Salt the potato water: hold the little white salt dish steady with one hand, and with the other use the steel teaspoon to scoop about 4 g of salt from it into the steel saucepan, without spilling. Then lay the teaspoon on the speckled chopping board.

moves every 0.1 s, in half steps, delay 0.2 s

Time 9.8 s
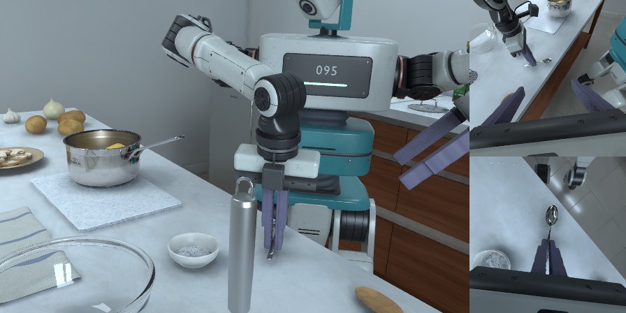C517 R521593424504599514597500475007e479514478 L572560427433572518526500597114e663505474

R410460476492558499500 L457514487503498508500
R410468480492560501500 L438520478503496510500
R413474484490560501500e452474535 L424522471503494512500
R419480490488558503500 L416524472503494514500
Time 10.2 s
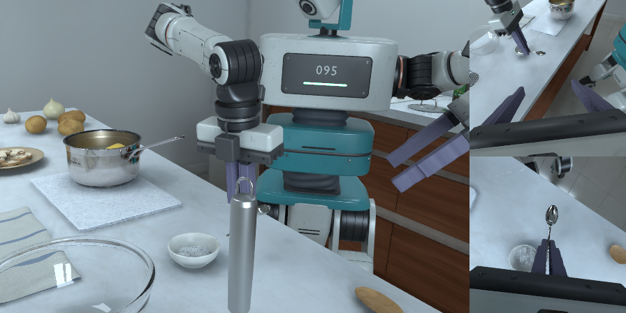C517 R505583420509599507582497443007e469509483 L567561425431570518525500597114e661507471

R425486495486558503500 L414524470503494516500
R434492501484558503500e447486546 L416526470503494516500e447532466
R440496504484558505500e449494546 L416526470501494514500
R446500506484558507500e459498539 L414526472501494514500
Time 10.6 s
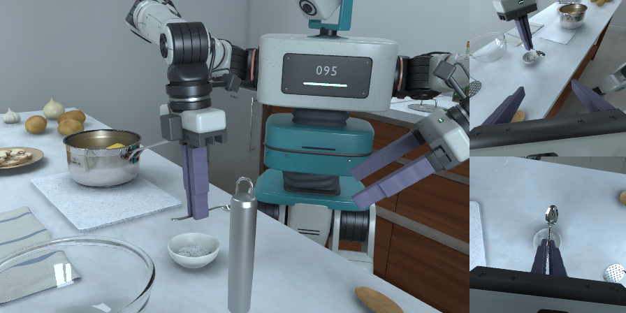C517 R487578417508600494549491413007e458504492 L549566419424562517522500598114e650513463

R452504507483558509500e466498534 L414528474501494516500
R459506509483558511500e476500526 L416530478501494516500
R463504511485558513500e487498515 L415530484501496516500
R468504508487558515500e504494500 L415534492503496516500
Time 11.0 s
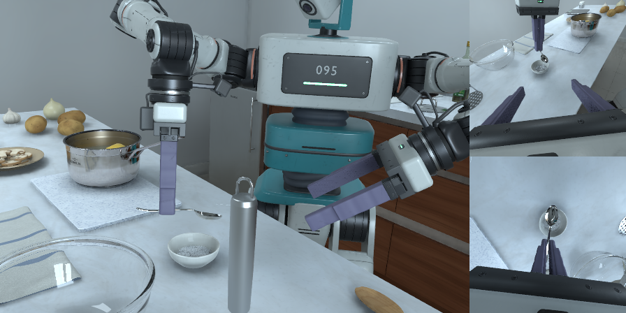C517 R475578419497598480509480402007e448503501 L531572413417554515518500598114e637521457

R474506506489556517500e511500487 L418540498503496516500
R484504505491546515500e515502483 L424542503501498516500
R490504503493534511500 L428538509501498516500
R496502502496518506500 L443530510501500512500
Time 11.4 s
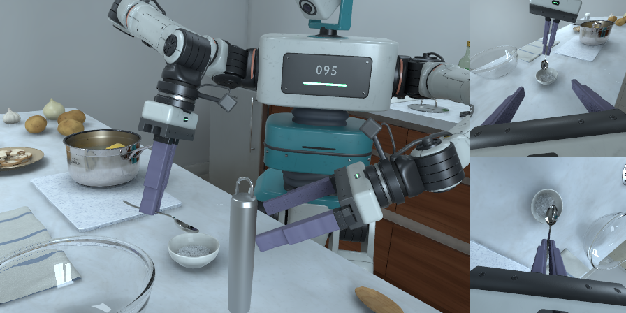C517 R468579420479595475475470408007e448502502 L514579411412545515516499599114e624533454

L458522505501500508500
L478512502
R500500500500500498500
hold
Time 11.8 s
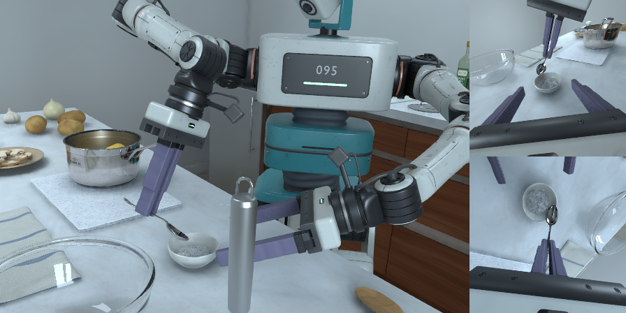C517 R467580421467592476459464416007e451502499 L499587413408535515516500599114e613544455

hold
L488504501
L474510504500498500500
L462516507
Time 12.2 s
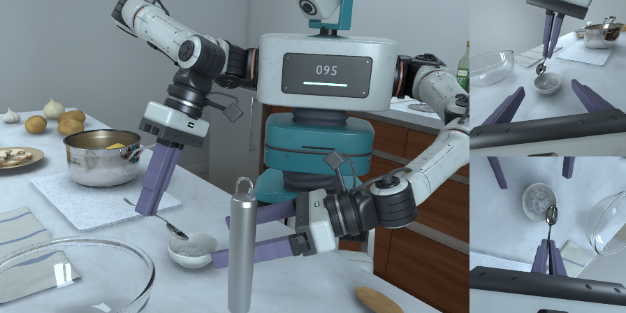C517 R467580421468592476459464416007e450502500 L499587413407535515516500599114e612545455

L456516505
L456516505
L462514505500500500462
L474510504
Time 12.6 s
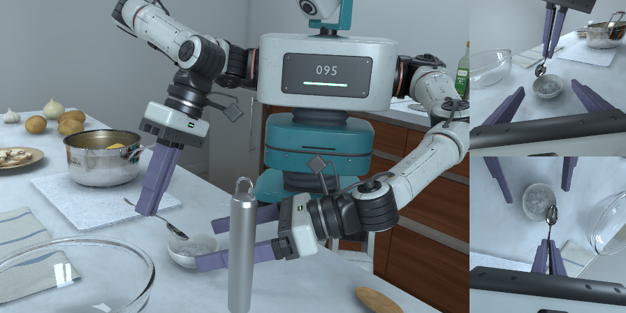C517 R467580421468592476459464416007e450502500 L493590414407534514515500599114e605547456

L482508503
hold
hold
hold
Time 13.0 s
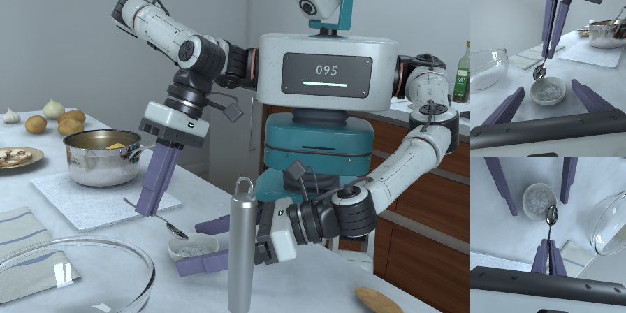C517 R467580421468592476459464416007e450502500 L485593415407534515515500599107e597550459

hold
hold
hold
L498498500502500498500
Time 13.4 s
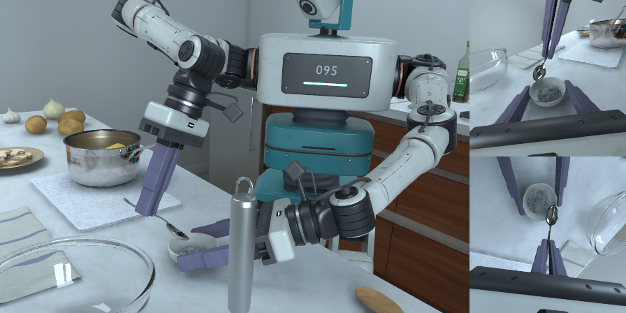C517 R467580421468592476459464416007e450502500 L485593415407534514515500599083e597550459

L498498498504500494500
L498498498505500488500
L498498500509500485500
L496498498509500483500
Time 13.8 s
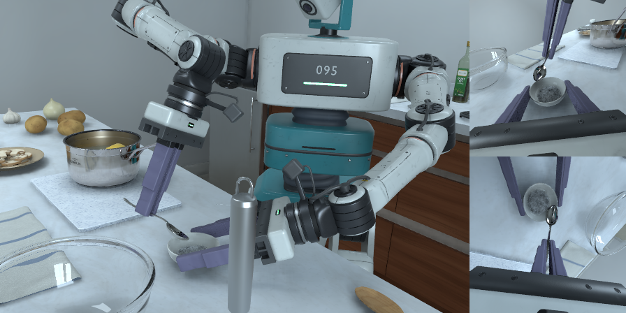C517 R467580421468592476459464416007e450502500 L485593415408535515515499599083e595549459

L496498498509500485500
L496498498507500487500
hold
L498500502502500498500
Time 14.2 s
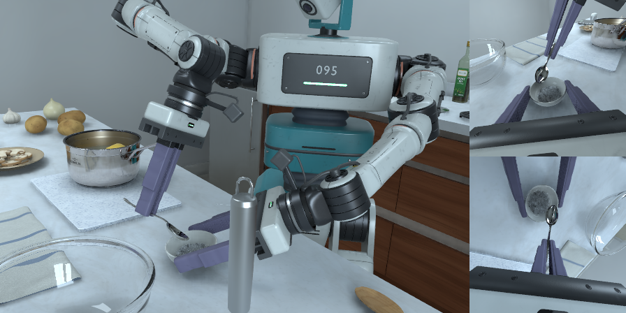C517 R467580421468592476459464416007e450502500 L484592415413546518515490598083e587546462

hold
L500500500
hold
hold
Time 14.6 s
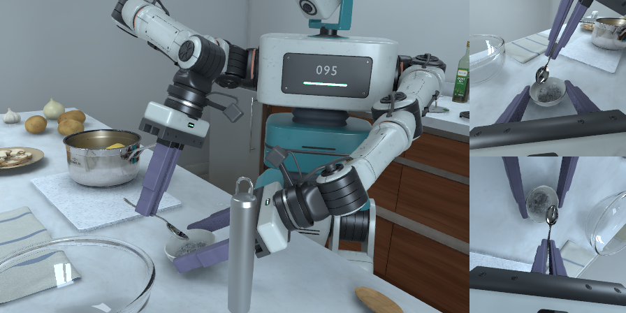C517 R467580421468592476459464416007e450502500 L484592415414548518514488598083e582546465

R500506500492500507500
R500514502485502513500e496506500
R500522502479502519500e496518494 Le502498498
R500526500478500524500e497524488
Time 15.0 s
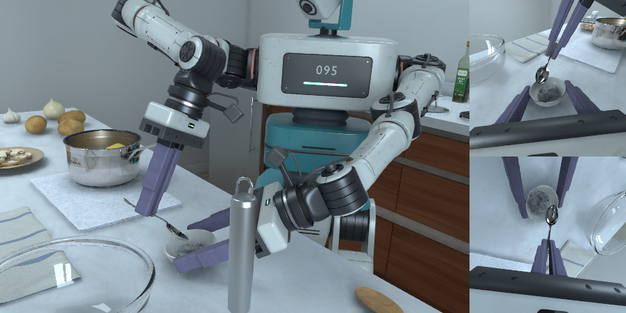C517 R467581421467591475459462417007e450502500 L484592415414548518514488598083e581547465

R502520500479500519500e497526486 Le506496496
R502514500485500513500e501518488 L500500502500500500500
R500508500492500507500e502508494
hold
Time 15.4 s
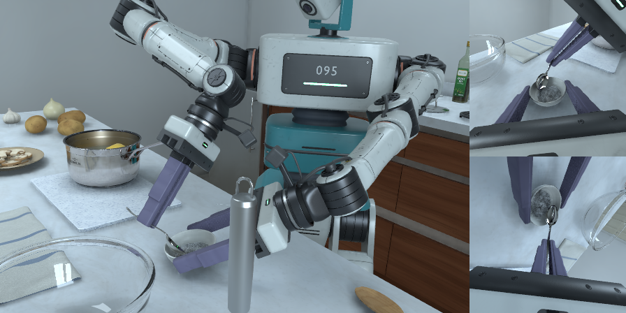C517 R467585421453580461466444425007e449506498 L483592415414548519514488598083e580547465

hold
hold
R502506500502502502500
R504512502504502502500
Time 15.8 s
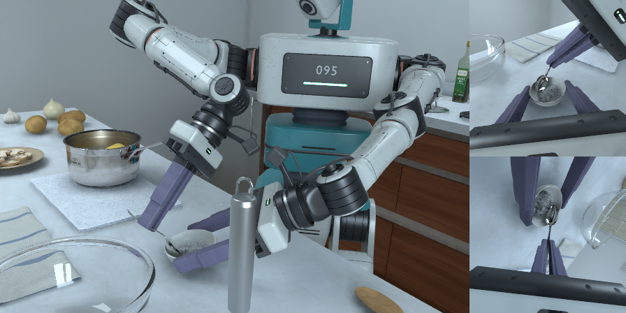C517 R467586421451577459468440427007e450507497 L484592415414548518514488598083e583546464

R506510506504496502500
R509502511500492500500
R511498511498488496500
R509498509500486496500
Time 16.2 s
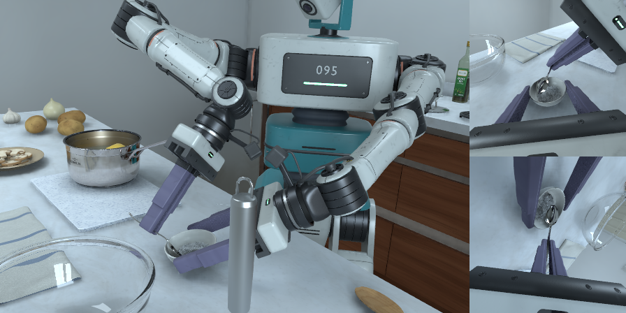C517 R468588421450577460469441425007e451508496 L484592415414548518514488598083e582546464

R509500507500486494500
R511500507501486492500
R511500509507490489500
R511500507513494487500
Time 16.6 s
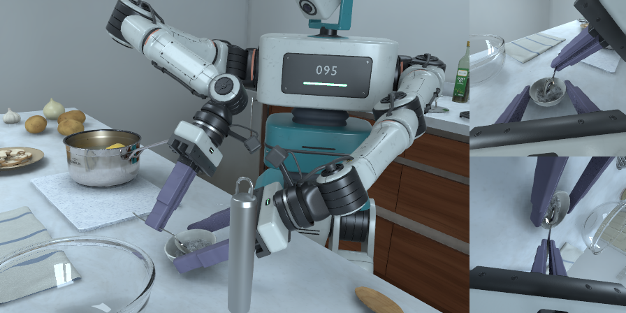C517 R470588423457578455474441423007e446508500 L484592415414548518514488598083e582546464

R508500505521500483500
R508500503525504482500
R504502502529506482500
R504502500529506482500
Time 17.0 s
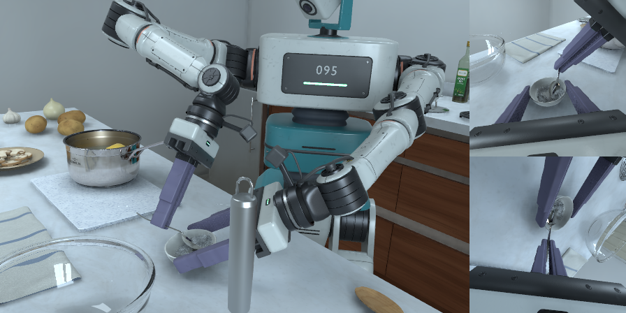C517 R472588425465584459474449418007e444508503 L484592415414548518514488598083e582546464

R502502500531508482500
R502502500531508482500
R502502500531508482500
R502502500531506484500
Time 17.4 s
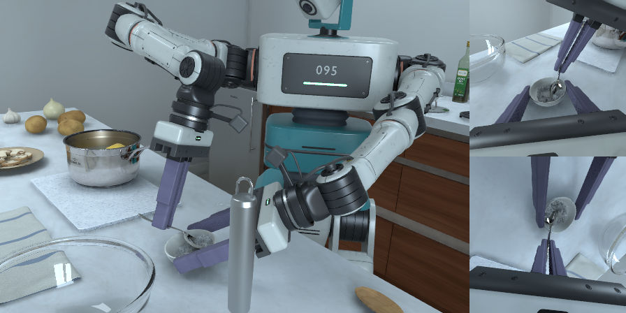C517 R473588425478596483463476410007e447510499 L484592415414548518514488598083e582546464

R502500498531506484500
R502498498529506486500
R502496494529506488500
R502494494527506486500
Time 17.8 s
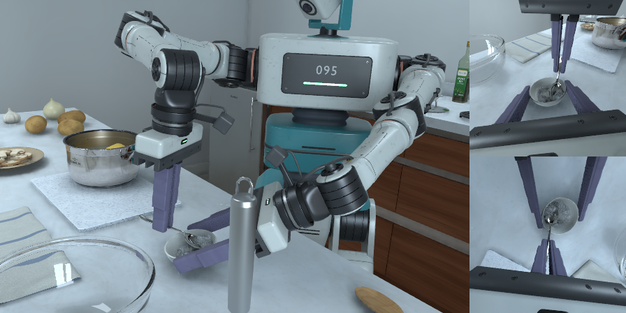C517 R473588425492599508457503410007e454514491 L484592415414548518514488598083e582546464

R500500498513506479500
R490506503496508470500
R484510505487508463500
R486510505487508461500
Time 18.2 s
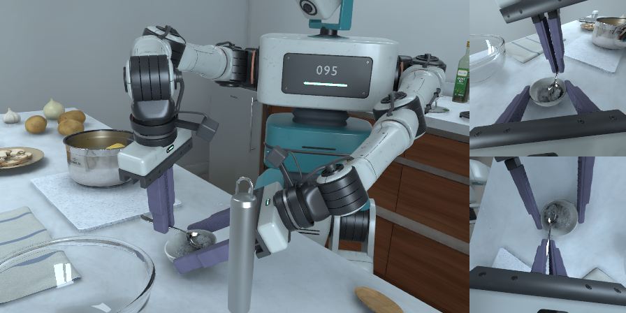C517 R474588424503597525455524414007e464520482 L484592415414548518514488598083e582546464

R490510503490508465500
R494508500490506473500
R496500496489502493500
R499488492487500513500
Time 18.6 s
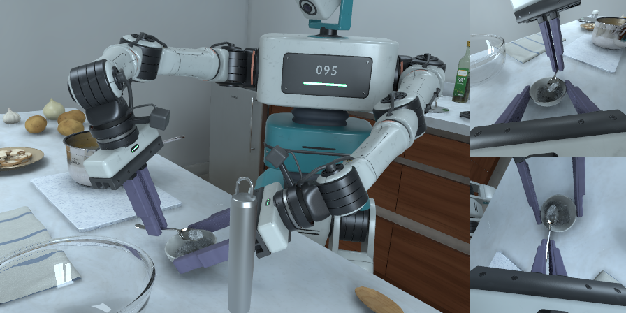C517 R472590425529594517457529414007e452525490 L484592415414548518514488598083e583546464

R501482488486500523500e487464519
R499484490486500523500e489464519
R499488492489500517500
R498490494493500511500
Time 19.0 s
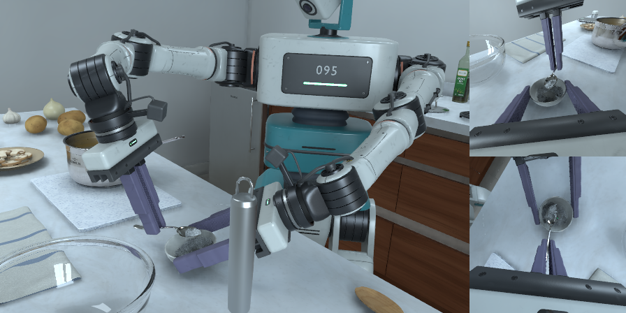C517 R471588424529596507456519412007e447522494 L484592415414548518514488598083e582546464

R498494496496500506500
R500498498
hold
hold
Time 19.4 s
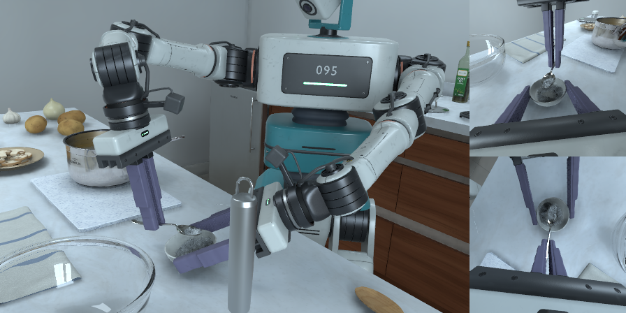C517 R471586423520598501455510411007e446518496 L484592415414548518514488598083e583546464

hold
R491494509498504500500
R479486519498508500500
R466478530498512500500
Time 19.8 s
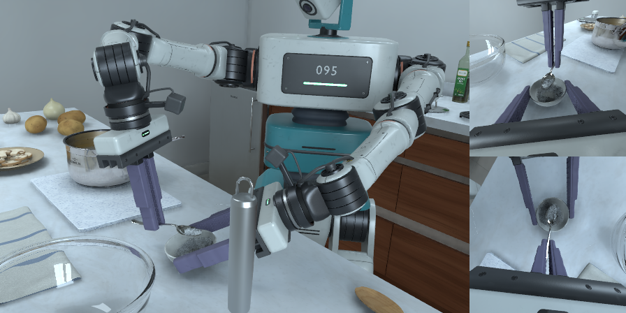C517 R471586422519598501455510411007e446518496 L484592415414548518514488598083e583546464

R458472537498518500500
R449468546498522500500
R444464556498526500500
R440466566498530500500
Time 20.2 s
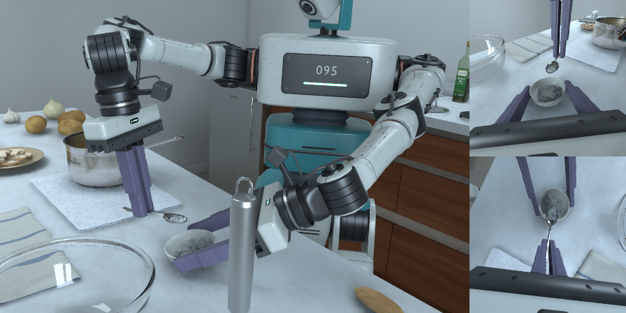C517 R464582428519598497446507416007e440517505 L484592415414548518514488598082e583546464

R441468574498534500500
R444472582500536500500
R446474588500538500500
R448476588502540500500
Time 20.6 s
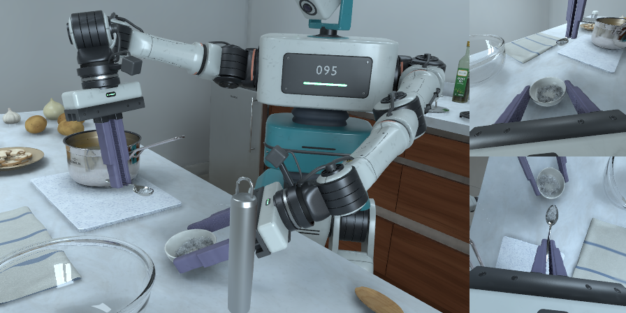C517 R451575442517598490429505430007e429517523 L484592415414548518514488598082e583546464

R452478590502542500500
R456480589502542500500
R462484593504540498500
R471488596504538498500
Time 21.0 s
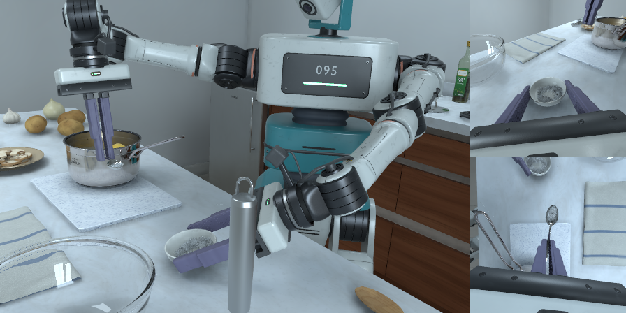C517 R441570459514598486413505451007e424523544 L484592415414548518514488598082e582546464

R479492598504538498500
R487494599504536496500e512560561
R495498597504532494500e514558559
R498502592503532490500e520548563 Le492504503
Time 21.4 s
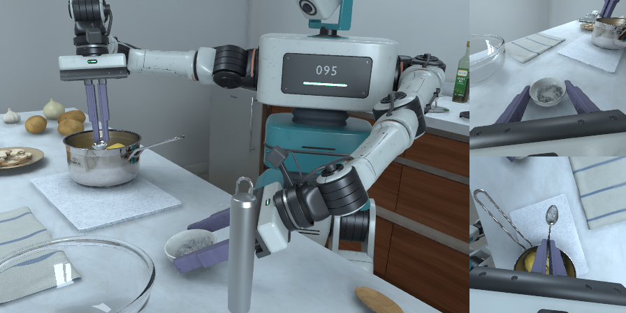C517 R434567482510598482402507483007e423535561 L484592415414548518514488598082e582546464

R500502590505534484500e525530568
R505498576502532476500e527516568
R508498560500530468500e529508566 Le494504504
R511498539495528460500e530502560
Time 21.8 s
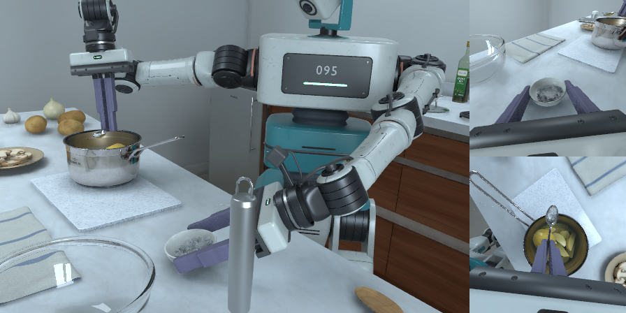C517 R433567500511597481401513505007e428546576 L484592415414548518514488598083e582546464

R512498525493526458500e530494558
R511498515489524459500e532494556
R511496509487524459500e534490554
R509496507483522459500e536488552
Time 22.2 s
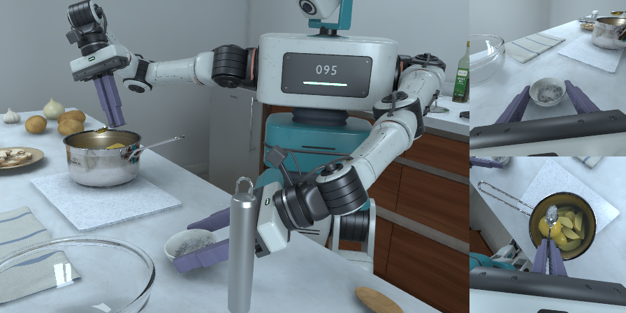C517 R435567512534590473413541528007e435547589 L484592415414548518514488598082e583546464

R509496507481520459500e535500544 Le488504505
R507498508479518459500
R503498508477514459500
R501498508477510459500
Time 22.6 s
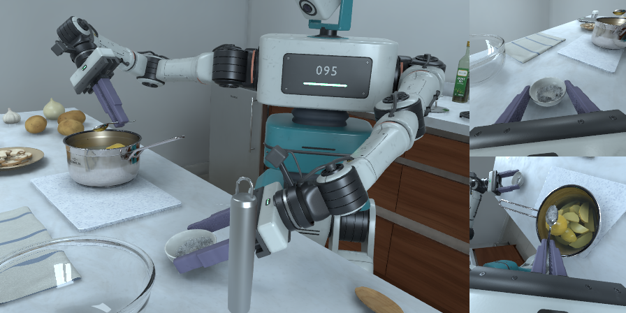C517 R438566514554572456436569534007e442545600 L484592415414548518514488598082e582546464

R501498508477506459500
R499498508475502458500e512542497
R497500510473500460500e507542491 Le492502505
R497500508475500464500e504520496
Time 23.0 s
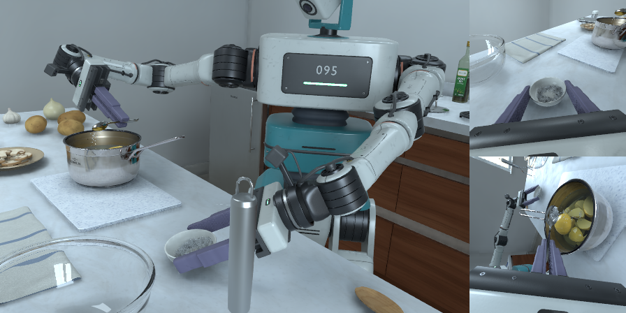C517 R438565516568543440464590524007e448552604 L484592415414548518514488598082e582546464

R499500508480500467500e500506498
R498498506484500475500
R498498504489500483500e498506496
R498500504493500490500 Le488502505
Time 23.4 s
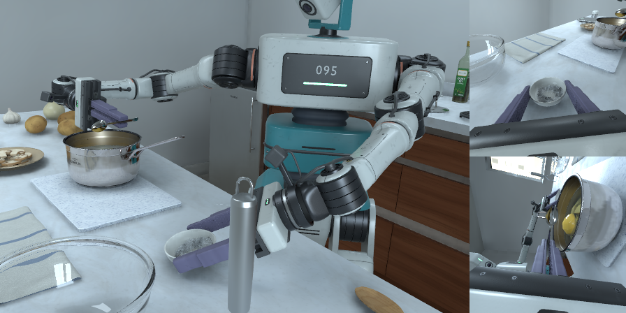C517 R437565518575511435492599506007e449558603 L484592415414548518514488598082e583546464

R500500502
hold
hold
hold
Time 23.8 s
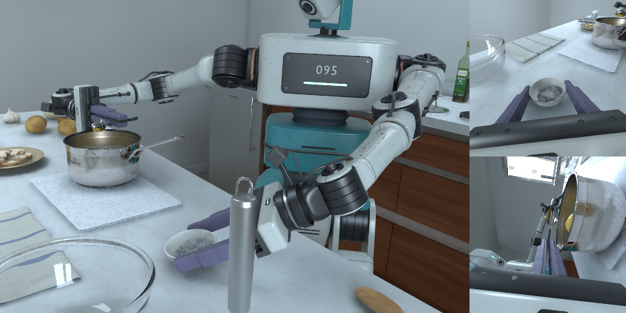C517 R437565518576500435500600500007e449558603 L484592415414548518514488598082e582546465

hold
hold
hold
hold
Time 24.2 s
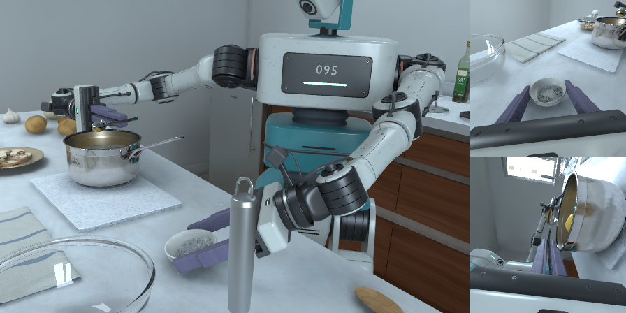C517 R437565518576500435500600501007e449558603 L484592415414548518514488598082e582546465

hold
hold
hold
hold
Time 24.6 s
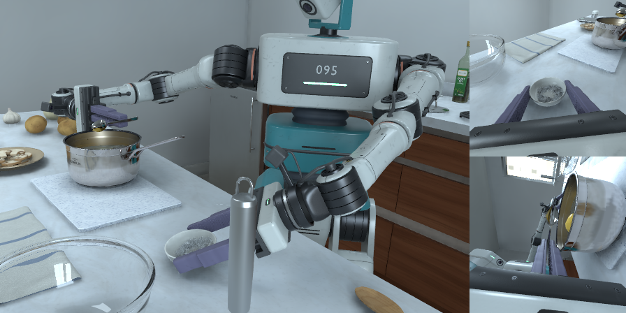C517 R437565518576501435500600501007e449558603 L484592415414548518514488598082e582546465

hold
hold
hold
hold
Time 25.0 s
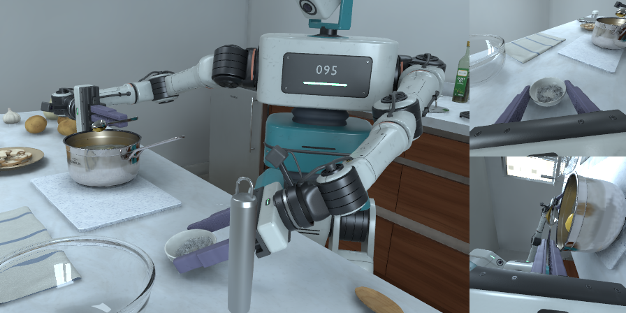C517 R437565518576501435500600501007e449558603 L484592415414548518514488598082e582546465

hold
hold
hold
hold
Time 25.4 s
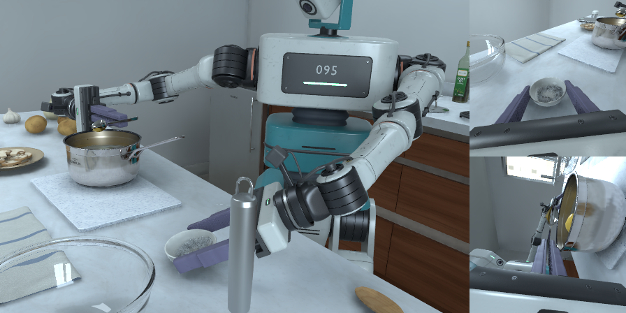C517 R437565518576501435500600501007e449558603 L484592415414548518514488598082e582546465

hold
hold
hold
hold
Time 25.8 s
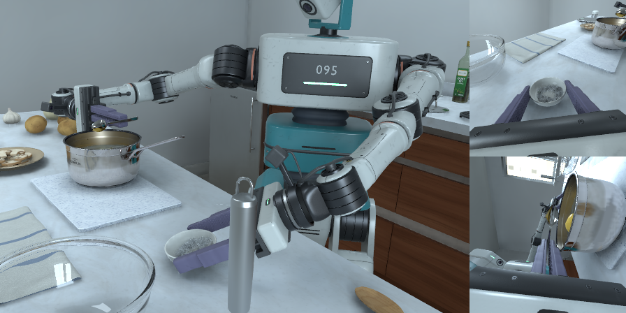C517 R437565518576501435500600501007e449558603 L484592415414548518514488598082e582546465

hold
hold
hold
hold
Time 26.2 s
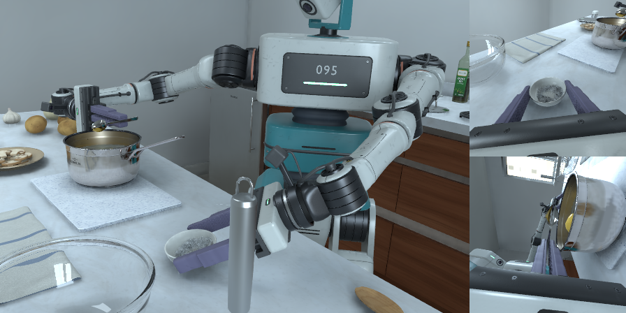C517 R437565518576501435500600501007e449558603 L484592415414548518514488598082e582546465

hold
hold
hold
hold
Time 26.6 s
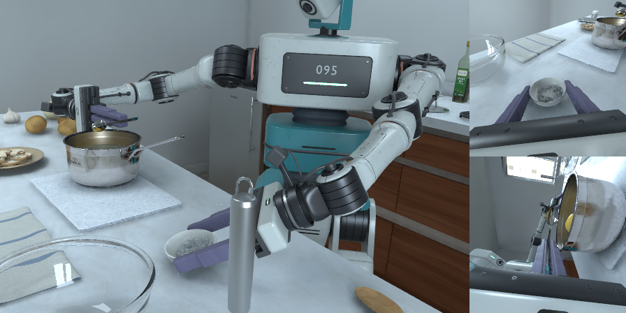C517 R437565518576501435500600501007e449558603 L484592415414548518514488598082e582546465

hold
hold
hold
hold
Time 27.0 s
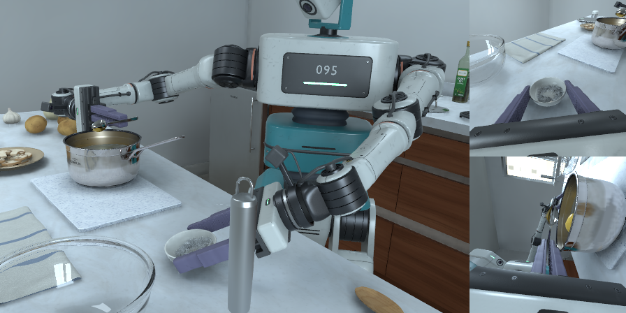C517 R437565518576501435500600501007e449558603 L484592415414548518514488598082e582546465

hold
hold
hold
hold
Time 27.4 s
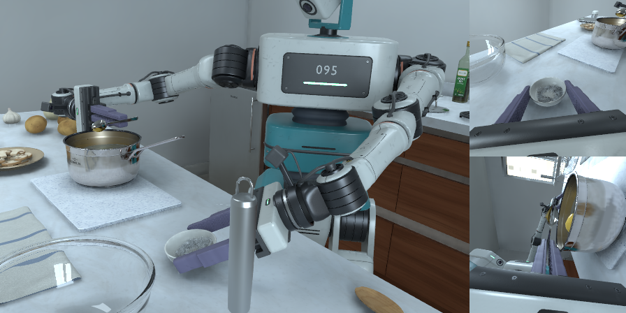C517 R437565518576501435500600501007e449558603 L484592415414548518514488598082e582546465

hold
hold
hold
hold
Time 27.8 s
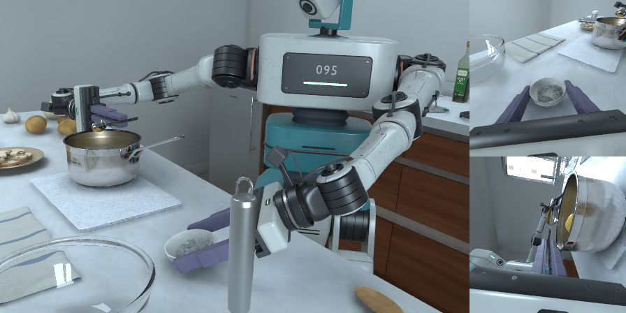C517 R437565518576501435500600501007e449558603 L484592415414548518514488598082e582546465

hold
hold
hold
hold
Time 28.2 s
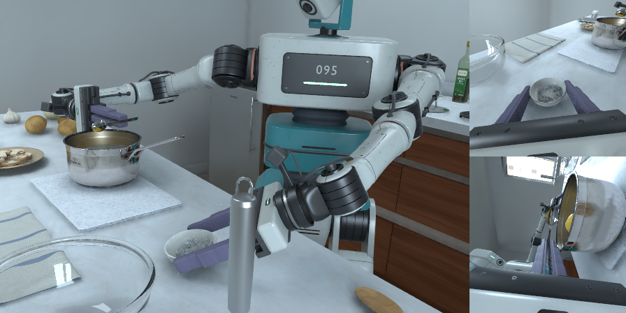C517 R437565518576501435500600501007e449558603 L484592415414548518514488598082e582546465

hold
hold
hold
hold
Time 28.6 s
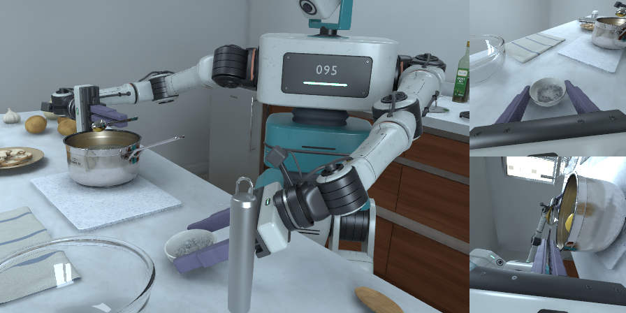C517 R437565518576501435500600501007e449558603 L484592415414548518514488598082e582546465

hold
hold
hold
R502498496509498511500
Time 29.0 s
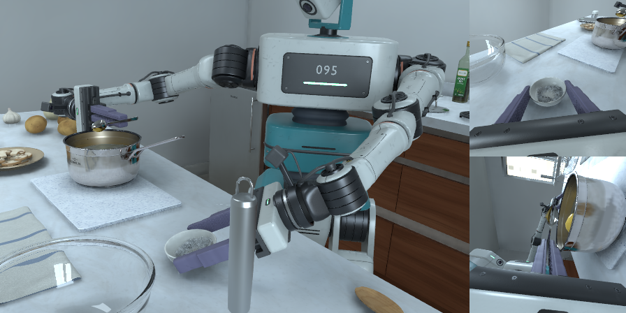C517 R437565518576501435500600501007e449558603 L484592415414548518514488598082e582546465

R503496492518496527500
R507492489525494540500
R507492485527494548500
R507492481530492552500e482452495
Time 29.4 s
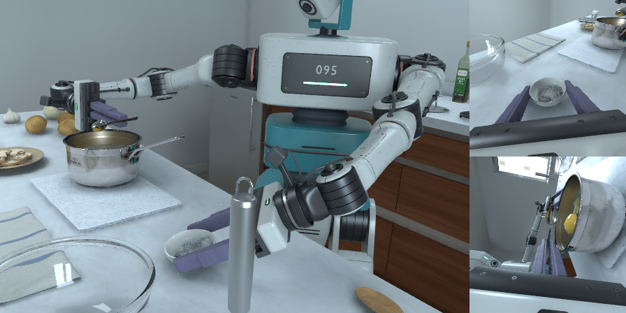C517 R437565517576512436490599507007e448555603 L484592415414548518514488598082e582546464

R506494476530488552500e473456482 Le492504505
R508496465526484552500e461458465
R505496454522478551500e450460445 Le496500500
R504498440519474549500e440462422
